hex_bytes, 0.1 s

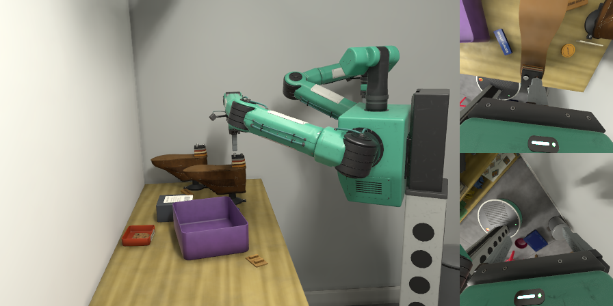R 625 327 2038, 0 100 0, 44 0 90, 110. L 5 446 1860, 0 100 0, -4 0 100, 0. Base. Camera 1469, -1 24 97, 100 4 0

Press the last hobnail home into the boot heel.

8008008008008008000007FE8047EE800800800A2E800800800
